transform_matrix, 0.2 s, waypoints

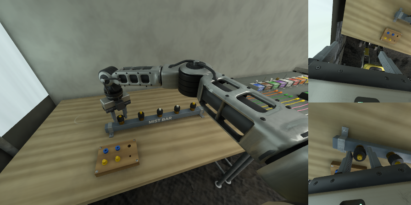R 523 -4 73, 0 0 -100, 36 -93 0, 40. L 380 299 373, 0 0 -100, 0 -100 0, 110. Base. Head -20 34. Camera 123 -30 416, 77 -28 -57, -34 -94 0
right matrix: 0.931 0.365 0.004 0.523 0.365 -0.931 0.004 -0.004 0.005 -0.003 -1.000 0.073; gripper: 0.040
left matrix: 1.000 0.002 0.001 0.380 0.002 -1.000 0.000 0.299 0.001 0.000 -1.000 0.373; gripper: 0.110
base: 0.000 0.000 0.000
head: -0.352 0.602

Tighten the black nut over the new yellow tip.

right matrix: 0.784 0.621 0.000 0.523 0.621 -0.784 -0.003 -0.004 -0.002 0.003 -1.000 0.073
